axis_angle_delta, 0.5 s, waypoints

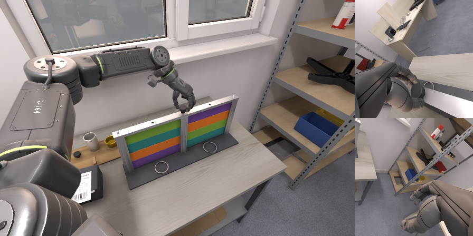R 503 -333 391, -1 0 -100, 100 10 -1, 40, tips 13 12 105, 20 66 105, 5 65 105, -8 34 55, -18 33 50. L 561 324 264, -1 1 -100, -37 93 1, 27, tips 12 -19 105, 21 -59 106, 6 -59 105, -8 -35 49, -18 -34 44. Base. Head 34 41. Camera 123 47 668, 62 43 -66, 57 -82 0

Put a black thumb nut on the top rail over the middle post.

right position: 0.0 0.1 0.1; gripper: 4.1; thumb: 0.0 0.0 0.0; index: 0.0 0.0 0.0; middle: 0.0 0.0 0.0; ring: 0.0 0.0 0.0; little: 0.0 0.0 -0.1
left position: -0.1 -0.1 0.1; rotation: 0.00 -0.01 1.00 67.4; gripper: 3.4; thumb: 0.1 0.3 0.0; index: -0.1 -0.5 -0.1; middle: -0.1 -0.3 0.0; ring: 0.0 0.3 0.4; little: 0.0 0.1 0.4
base: 0.0 0.0 0.0
head: -0.1 0.0
